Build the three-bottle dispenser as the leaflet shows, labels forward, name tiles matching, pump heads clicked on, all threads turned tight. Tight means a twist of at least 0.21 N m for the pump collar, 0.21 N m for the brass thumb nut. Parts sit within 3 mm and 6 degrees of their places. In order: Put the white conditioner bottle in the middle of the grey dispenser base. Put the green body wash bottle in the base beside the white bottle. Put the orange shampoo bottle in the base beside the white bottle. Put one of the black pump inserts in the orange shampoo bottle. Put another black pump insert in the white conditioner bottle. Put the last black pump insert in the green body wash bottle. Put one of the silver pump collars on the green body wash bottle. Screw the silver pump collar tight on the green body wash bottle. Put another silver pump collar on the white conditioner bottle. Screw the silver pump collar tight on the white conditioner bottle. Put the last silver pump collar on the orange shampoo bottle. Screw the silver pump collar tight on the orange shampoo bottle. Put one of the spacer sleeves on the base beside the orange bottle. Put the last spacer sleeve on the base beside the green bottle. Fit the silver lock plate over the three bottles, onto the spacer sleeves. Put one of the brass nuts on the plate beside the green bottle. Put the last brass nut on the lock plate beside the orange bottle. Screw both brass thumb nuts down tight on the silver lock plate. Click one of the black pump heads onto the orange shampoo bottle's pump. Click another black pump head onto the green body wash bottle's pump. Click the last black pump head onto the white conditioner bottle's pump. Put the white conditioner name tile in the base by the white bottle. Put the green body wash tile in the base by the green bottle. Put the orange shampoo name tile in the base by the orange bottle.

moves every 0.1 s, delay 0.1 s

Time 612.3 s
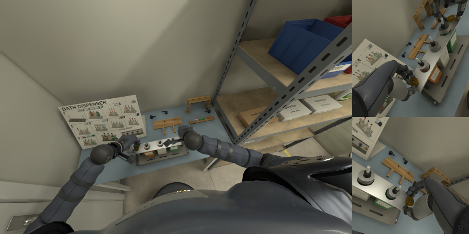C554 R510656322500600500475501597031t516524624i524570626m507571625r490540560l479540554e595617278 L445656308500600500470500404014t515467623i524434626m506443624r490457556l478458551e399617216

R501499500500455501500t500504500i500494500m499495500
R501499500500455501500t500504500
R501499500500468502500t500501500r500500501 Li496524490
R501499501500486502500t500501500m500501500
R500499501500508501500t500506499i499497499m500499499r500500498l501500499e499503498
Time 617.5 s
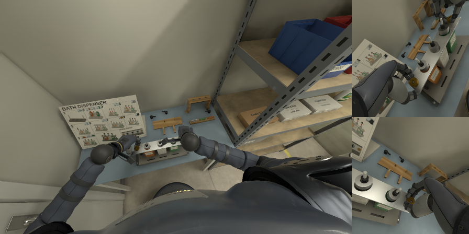C554 R510656322499600500494500600012t519535622i523558623m506566625r490540559l479541554e589621274 L446656308500600500470500405035t515478624i523428625m507428625r490460566l479461560e399617216

R502499501500509500500
R502500500500511499500t496523491i498492498m498481493l500501499
R503500500500512499500t496524490m498481492r499501499
R503500500500512499500
R504500500500511499500
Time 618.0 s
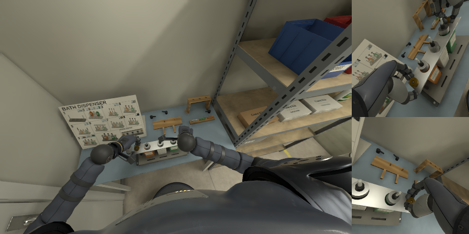C554 R510656322499600500510500600011t517535623i523556623m506567626r490541557l478542552e584624273 L446656308500600500470500405035t515478624i523428625m507428625r490460566l479461560e399617216

R505500499500508500500i499495498m499479491r500502499l500500499
R505500499500505500500
R505500499499504499500
R505500499499505499500
R506500499500505499500
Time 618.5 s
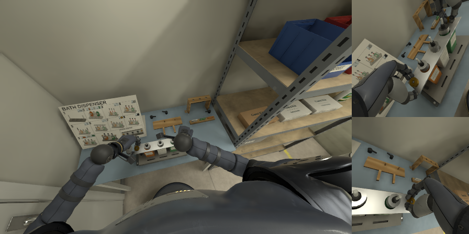C554 R509656322499600500522500598010t515535623i522554623m506567626r490543556l478542551e580625272 L446656308501600500470500405035t515478624i523428625m507428625r490460566l479461560e399617215

R506501499500505499500i500497499m500478490
R506501499499505499500
R506500499499505499500
R505500499500505499500
R505501499500505500500
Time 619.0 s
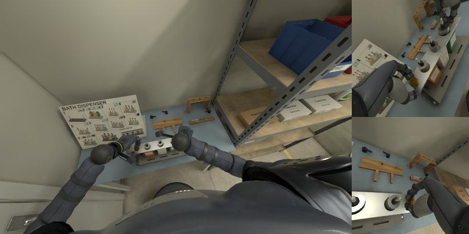C554 R510656322499600500529500596010t515535623i523554623m508567626r490543556l478542551e578626271 L446656308501600500470500405035t515478624i523428625m507428625r490460566l479461560e399617215

R505501499499505500500
R505500498499504499500
hold
hold
hold
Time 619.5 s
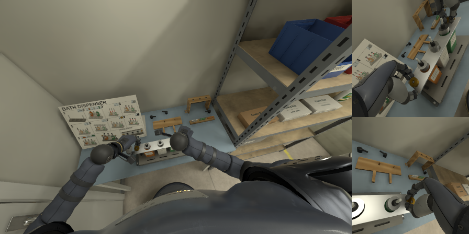C554 R510656322499600500534500594010t514535623i523554623m509567626r490543556l478542551e576627270 L446656308501600500470500405035t515478624i523428625m507428625r490460566l479461560e399617215

R505496498t501523490i499499499
R505491498
R505487499
R505488498t503523491i499493498m497482493
R502493498t504513495
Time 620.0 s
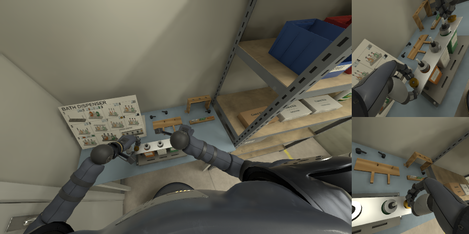C554 R510652322499600500535500594000t514548618i522555623m507554621r490543556l478542551e575627271 L446656308500600500470500405035t515478624i523428625m507428625r490460566l479461560e399617215

Rt503511496m499494499
Rt500486505i501505502m500505503r500497507l501498507
Rt500486505
Rr500498506
hold
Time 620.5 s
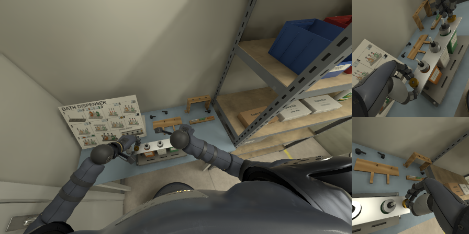C554 R510651322500600500535501594005t515538623i523558625m506558625r490540562l479540557e575627272 L446656308500600500470500405035t515478624i523428625m507428625r490460566l479461560e399617215

R500496500r500500502l500500502
R500492500r500500502
R500489500r500500502
R500489500r500500502
R500492500
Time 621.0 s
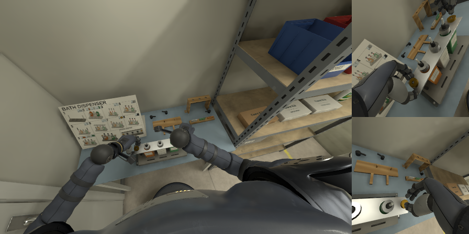C554 R510647322499600500535500594010t515535624i524559625m506559625r490540565l479540559e574627273 L446656308500600500470500405035t515478624i523428625m507428625r490460566l479461560e399617216

hold
Rl500499501
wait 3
R501500499
hold
hold
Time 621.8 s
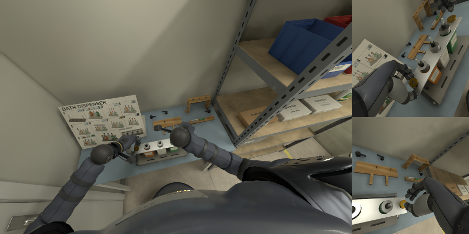C554 R510646322500600500535501594010t515535624i524559625m506559625r490540566l478539560e573627273 L446656308500600500470500405035t515478624i523428625m507428625r490460566l479461560e399617216

Rt500498500i500502500m500502500 Lt500501500i500498500m500498500
Rt500489500i500511500m500511500
Rt500486500i500514500m500514500
Ri500511500m500511500
hold
hold
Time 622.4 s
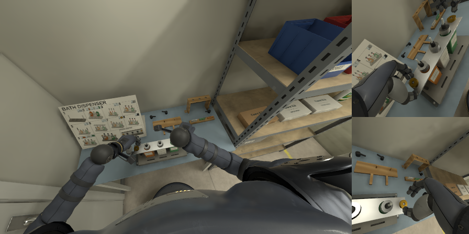C554 R510646322500600500535501594036t515521624i524573625m506573625r490540566l478539560e573627273 L446656308500600500470500405038t515479624i524427626m507426625r490460566l479461560e399617216

hold
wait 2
R502501499 L502500500
R503502498 L504500499
R503502498 L504500499
R503502498 L504500499
